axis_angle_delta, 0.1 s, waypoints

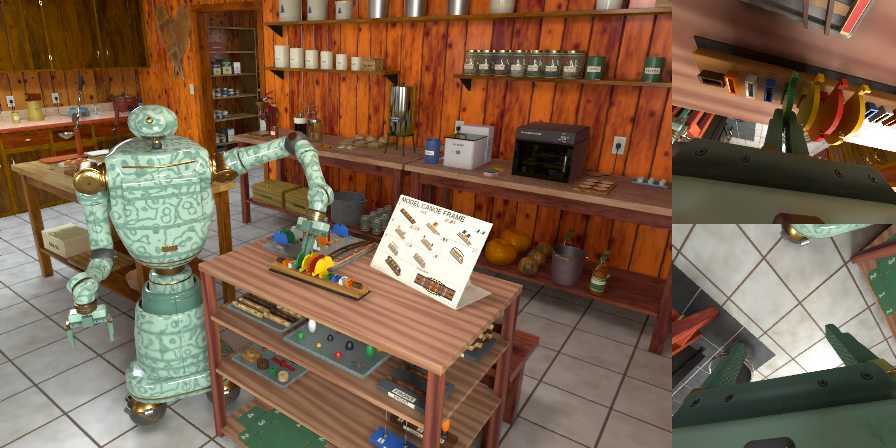R 372 -295 617, 0 0 -100, 0 100 0, 110. L 540 423 890, 22 -37 -90, 86 51 1, 6. Base. Camera 2040 -100 1569, -87 37 -34, 39 92 0

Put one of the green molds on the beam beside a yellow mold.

right position: -0.1 0.0 0.1; rotation: 0.91 -0.42 -0.02 0.1
left position: 0.0 0.0 -0.3; rotation: 0.61 0.75 -0.24 0.2; gripper: 0.0
base: 0.0 0.0 0.0
